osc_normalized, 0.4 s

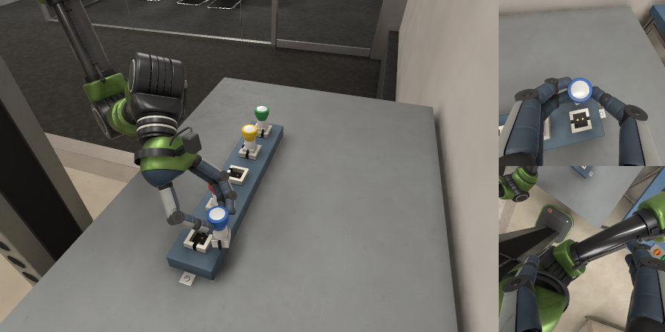R 219 -249 1426, 11 -1 -99, 61 -79 7, 126, tips 0 -75 146, 12 74 147, -12 74 147. L 584 -103 986, 67 -18 -72, -27 -96 -1, 25, tips 0 20 144, 12 -23 146, -12 -22 146. Base. Camera 752 -384 1376, -26 70 -66, 94 33 -3

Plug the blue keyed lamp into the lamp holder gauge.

[0.000, 0.000, 0.000, 0.000, 0.000, 0.000, -1.00, 0.000, 0.000, 0.000, 0.000, 0.000, 0.000, 0.000, 0.000, 0.000, -0.187, 0.031, -0.066, 0.003, 0.007, -0.271, 0.84, 0.000, 0.000, 0.000, 0.000, 0.000, 0.000, 0.000, 0.000, 0.000, 0.000, 0.000, 0.000]
